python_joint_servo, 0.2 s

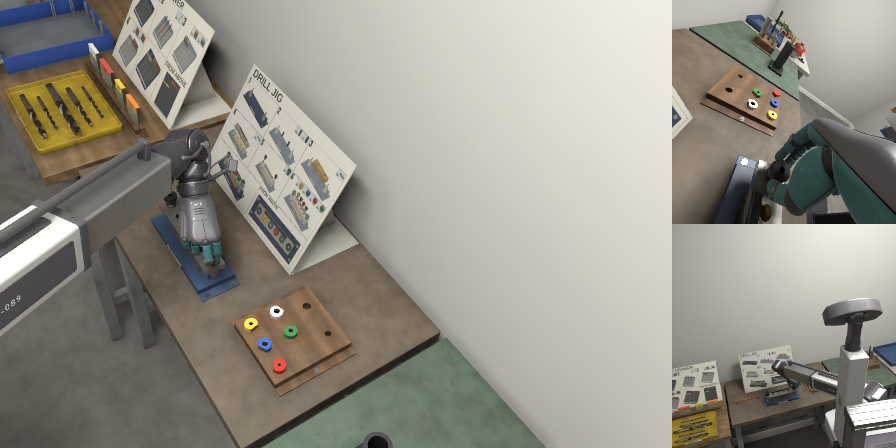R joints -39 81 204 -25 -108 136, 574 311 93, 0 0 -100, -16 -99 0, 25, tips 16 27 122, 24 67 123, 6 66 122, -8 29 65, -17 31 56. Torso joints 704. Base. Camera 361 -523 1093, 36 59 -72, 89 -44 9
arm.servo_j([-0.674, 1.409, 0.204, -0.438, -1.884, 2.367])
arm.gripper.move(0.025)
arm.move_thumb(0.016, 0.027, 0.122)
arm.move_index(0.024, 0.067, 0.123)
arm.move_middle(0.006, 0.066, 0.122)
arm.move_ring(-0.008, 0.029, 0.065)
arm.move_little(-0.017, 0.031, 0.056)
torso.move(0.704)
base.move(0.000, 0.000, 0.000)

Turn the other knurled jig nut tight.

arm.servo_j([-0.712, 1.395, 0.153, -0.600, -1.635, 1.959])
arm.move_index(0.024, 0.068, 0.123)
arm.move_middle(0.006, 0.067, 0.122)
arm.move_ring(-0.008, 0.029, 0.064)
arm.move_little(-0.016, 0.031, 0.057)
